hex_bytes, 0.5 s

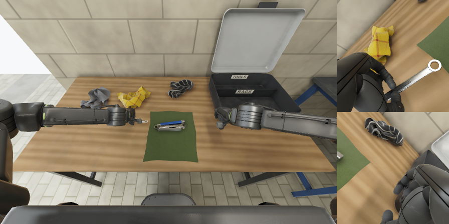R 229 486 317, 0 100 1, -8 -1 100, 18, tips 14 18 90, 14 60 91, 5 37 62, -9 33 56, -18 32 50. L -186 553 370, 0 100 0, 3 0 -100, 1, tips 15 -29 91, 16 -46 91, 6 -38 53, -9 -36 47, -19 -35 43. Base. Head 0 52. Camera 609, 0 79 61, 100 0 0

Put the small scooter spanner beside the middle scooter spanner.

800800800800800800C75800800800800800800800800800800800800800800800B548437F5800800800FFF800800800800800800800800800800800800800800800800800800800800
